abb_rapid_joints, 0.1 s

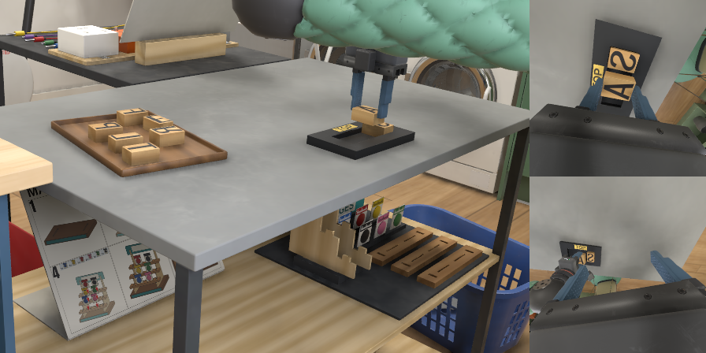R joints 126 63 -107 114 -70 97 -130, 657 -352 314, 0 0 -100, 0 -100 0, 110. L joints 93 15 -95 112 -89 85 -14, 587 -154 66, 0 0 -100, -93 37 0, 50. Torso joints 546. Base. Camera 331 1150 404, 31 -88 -35, -93 -35 8
T_ROB_R: MoveAbsJ [125.7,62.5,-106.6,114.0,-69.6,97.5,-129.6], vmax, fine, tool0;
T_ROB_R: g_MoveTo 110.0;
T_ROB_L: MoveAbsJ [93.1,15.2,-94.8,112.4,-89.3,84.9,-14.5], vmax, fine, tool0;
T_ROB_L: g_MoveTo 49.8;
Set_torso [545.8];
Set_base [0.0,0.0,0.0];

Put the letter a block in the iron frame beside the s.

T_ROB_R: MoveAbsJ [125.7,62.6,-106.6,114.0,-69.6,97.5,-129.6], vmax, fine, tool0;
T_ROB_L: MoveAbsJ [93.0,15.2,-94.9,112.4,-89.5,84.8,-14.2], vmax, fine, tool0;
T_ROB_L: g_MoveTo 40.1;
